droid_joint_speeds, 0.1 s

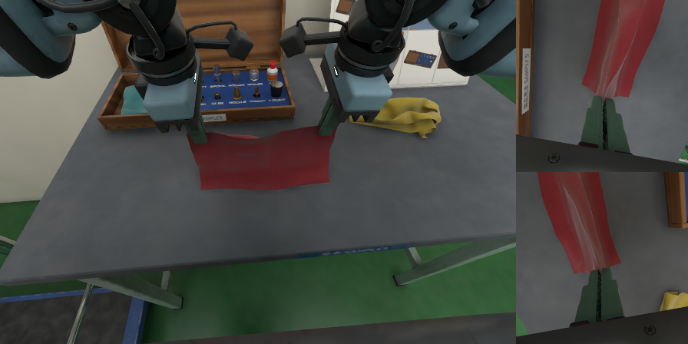R joints 138 38 -85 111 -84 93 -17, 505 -140 106, 15 5 -99, 99 0 15, 2. L joints 145 27 -93 105 -79 86 -13, 502 73 105, 13 -5 -99, -99 1 -13, 2. Torso joints 262. Base. Head -4 53. Camera 231 -5 354, 60 -4 -80, -7 -100 0

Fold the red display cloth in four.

[0.08, -0.10, 0.02, -0.24, -0.19, 0.01, -0.17, 1.00, 0.04, -0.05, 0.03, -0.23, -0.17, -0.02, -0.17, 1.00, 0.000, 0.000, 0.000, 0.00, 0.00, 0.00]
